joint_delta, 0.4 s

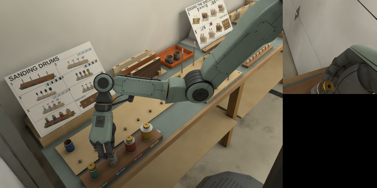R joints -46 29 74 36 -95 -74, 396 498 108, 1 0 -100, -59 81 -1, 18, tips 19 37 149, 31 74 150, 8 75 150, -13 51 68. Torso joints 766. Base. Camera -126 736 815, 60 -49 -63, -68 -72 -9

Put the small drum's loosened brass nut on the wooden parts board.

R501537440515458412486t502519494i498490497m499491496r500500500 B500500500
